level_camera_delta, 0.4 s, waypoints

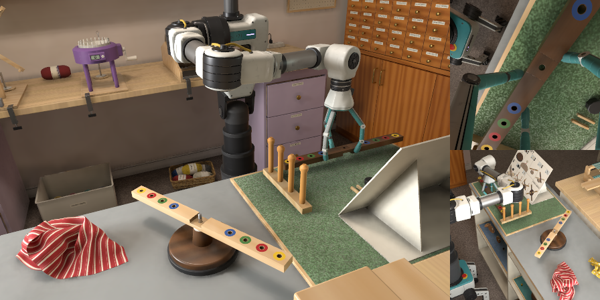R 327 535 1011, 0 100 0, 35 0 -94, 80, tips 0 -9 200, 56 34 199, -56 33 200. Base. Camera 588, -3 46 89, 100 6 0

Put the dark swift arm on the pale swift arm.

R483383486500500500485t500512496i496492500m505491501 B500501500
